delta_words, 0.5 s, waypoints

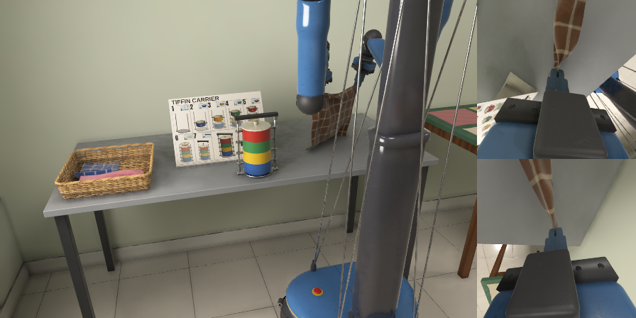R 544 452 1782, -14 96 24, -59 -28 76, 2. L 335 453 1621, 10 96 28, 61 16 -78, 2. Base. Camera 715, -2 42 91, 100 4 0

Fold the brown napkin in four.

R right 6 up 35 near 7 tipaway 4 ccw 15 tipleft 4 close 2 L right 54 up 35 near 56 tipaway 6 ccw 14 tipright 2 close 2
